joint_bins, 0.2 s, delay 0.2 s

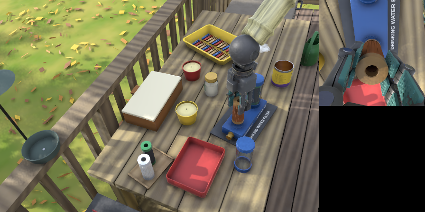R joints 157 32 7 116 -44 -50 3, 635 -352 154, 0 0 -100, -39 92 0, 39. Torso joints 407. Base. Camera 908 304 889, 0 -70 -71, -98 14 -14

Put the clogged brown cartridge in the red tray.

129 110 114 128 157 138 188 68 129 128 128 128
